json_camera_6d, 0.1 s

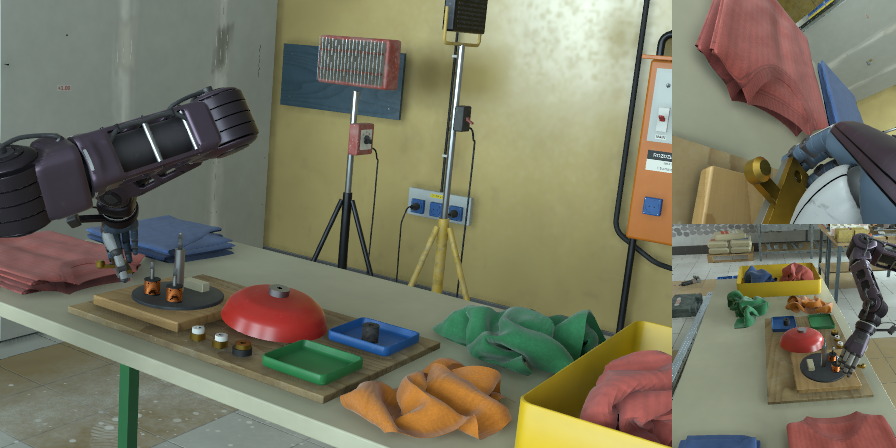R -380 78 1576, 12 94 31, -37 -25 89, 81, tips 13 -10 103, 17 83 106, 3 83 105, -10 78 102, -23 79 90. Base. Camera 505, 7 -98 -20
{"arm": {"position": [-0.380, 0.078, 1.576], "rotation": [-0.921, 0.223, -0.320, -0.371, -0.251, 0.894], "gripper": 0.081, "thumb": [0.013, -0.010, 0.103], "index": [0.017, 0.083, 0.106], "middle": [0.003, 0.083, 0.105], "ring": [-0.010, 0.078, 0.102], "little": [-0.023, 0.079, 0.090]}, "base": [0.000, 0.000, 0.000]}

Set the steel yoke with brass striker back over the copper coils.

{"arm": {"position": [-0.339, 0.055, 1.566], "rotation": [-0.821, 0.268, -0.504, -0.564, -0.241, 0.790], "gripper": 0.066, "thumb": [0.012, 0.003, 0.106], "index": [0.017, 0.072, 0.108], "middle": [0.003, 0.077, 0.106], "ring": [-0.011, 0.079, 0.102], "little": [-0.023, 0.080, 0.090]}, "base": [0.000, 0.000, 0.000]}
